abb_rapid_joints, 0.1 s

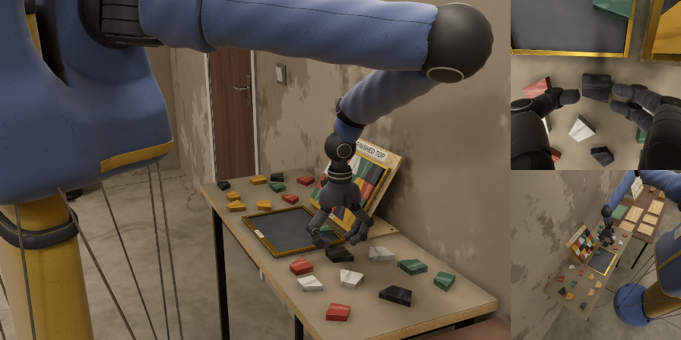R joints 80 63 -115 124 -64 -22 168, 503 -372 41, 0 0 -100, 93 -36 0, 48, tips 0 -36 158, 15 34 160, -15 34 160. Torso joints 843. Base. Camera -412 -1162 669, 60 73 -33, 76 -64 -4
MoveAbsJ [80.4,63.4,-114.7,123.8,-63.9,-21.9,167.7], vmax, fine, tool0;
g_MoveTo 47.8;
Set_thumb [0.0,-36.2,158.4];
Set_index [15.2,34.1,159.9];
Set_middle [-15.2,34.2,160.0];
Set_torso [842.5];
Set_base [0.0,0.0,0.0];

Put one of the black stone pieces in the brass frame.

MoveAbsJ [79.4,63.0,-114.7,123.0,-62.9,-22.5,167.1], vmax, fine, tool0;
g_MoveTo 48.0;
Set_thumb [0.0,-36.4,158.5];
Set_index [15.2,34.2,159.8];
Set_middle [-15.2,34.2,159.9];
